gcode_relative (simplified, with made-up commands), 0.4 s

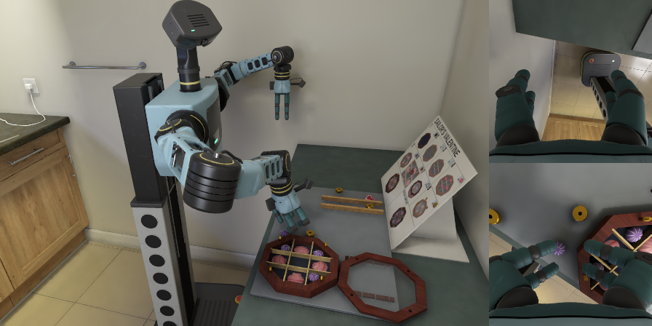R 354 -182 53, 20 11 -97, 49 -87 0, 32, tips 19 -24 109, 19 24 109, -19 24 109, -19 -24 109. L 322 360 221, 0 0 -100, 0 -100 0, 112, tips 19 66 131, 19 -66 131, -19 -66 131, -19 66 131. Base. Camera 330 -999 662, -11 89 -44, 99 11 -4

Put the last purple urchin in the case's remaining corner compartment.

T1 G91 G1 X-9.9 Y27.6 Z-17.3 A-0.1 B-0.1 C30.1 S31.8
T2 G91 G1 X0.0 Y0.0 Z0.0 A0.0 B0.0 C0.0 S111.5
